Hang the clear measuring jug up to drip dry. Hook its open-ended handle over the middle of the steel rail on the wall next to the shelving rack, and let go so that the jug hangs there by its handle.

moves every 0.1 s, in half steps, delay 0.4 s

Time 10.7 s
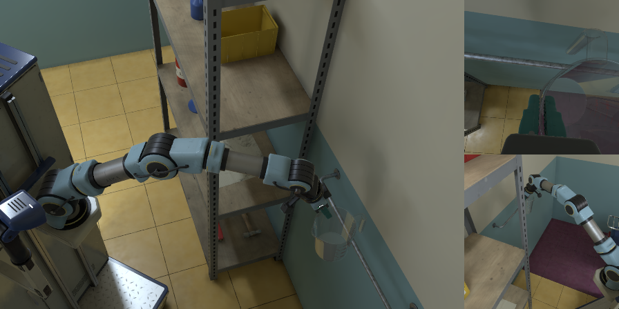C552 R578806435546588510533493406005e459751443

R506554502501500496500
R507566504501500493500
R506562502504500490500
R506560502503498487500
R504562501505500486500
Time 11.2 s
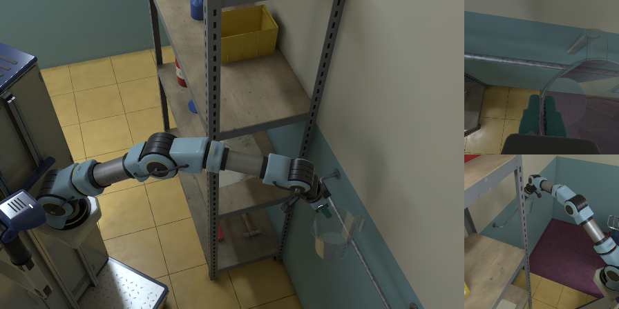C552 R578808436547588510533493406005e459751443

R503562503506500481500
R503562503507500477500
R507560504508500475500
R512560505510500474500
R513558503509500471500
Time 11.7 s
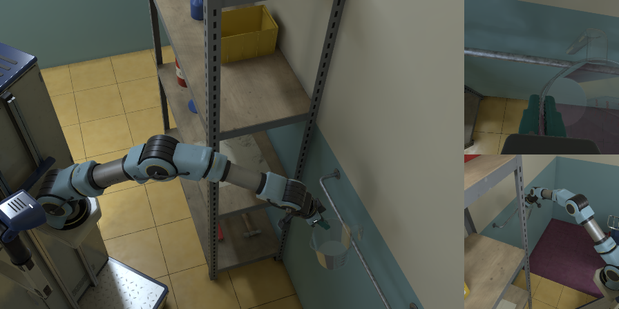C552 R580824436554583513533493406005e459751441

R514552505509500471500
R512538505508498473500
R510524504508500475500
R507506498506500484500
hold
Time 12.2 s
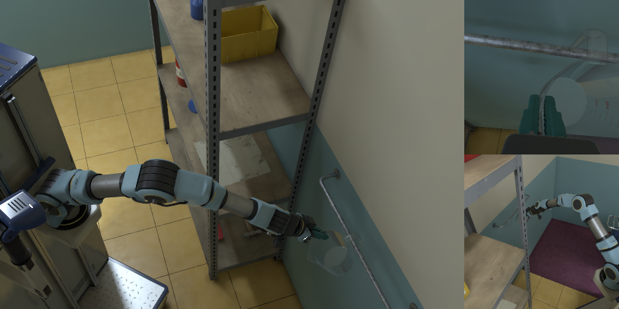C552 R583842437571568518531493405005e459757422

R499496502
hold
R499498502500500500522
hold
hold
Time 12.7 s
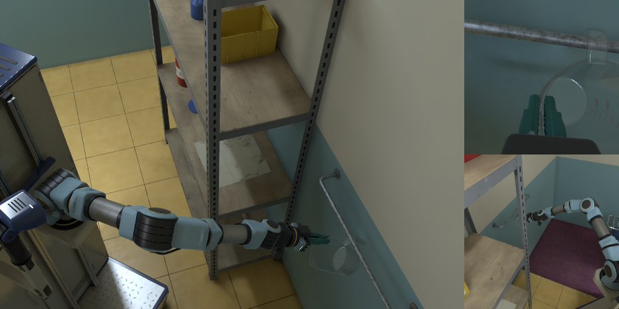C552 R585850438582552523530494405005e457774401

hold
R494494498500500500521
R471468488
R447438475500500500540
R447428454500500500535
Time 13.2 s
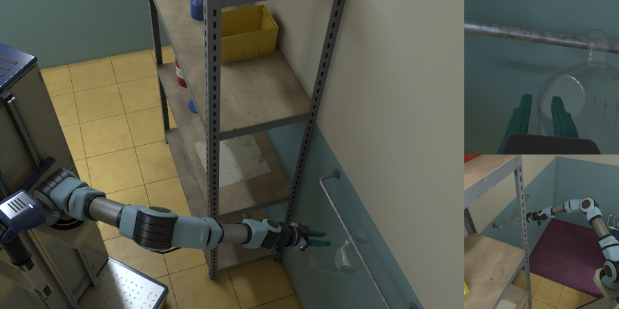C552 R585850438582552522530494405027e457773401

R462430440
R473432428
R476438431
R484462457
R493486486
